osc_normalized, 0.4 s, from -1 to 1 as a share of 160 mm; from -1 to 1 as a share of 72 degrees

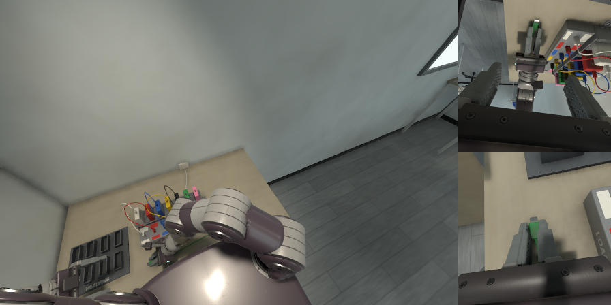R 271 231 13, 0 71 -70, 100 1 0, 15. L 245 343 192, 16 -67 -73, 99 8 13, 94. Base. Camera 12 -28 908, 61 -26 -75, -39 -92 0

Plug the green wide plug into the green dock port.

[0.036, -0.175, 0.317, 0.026, 0.088, -0.107, 1.00, 0.006, 0.002, -0.002, 0.000, 0.000, 0.000, -1.00, 0.000, 0.000, 0.000]
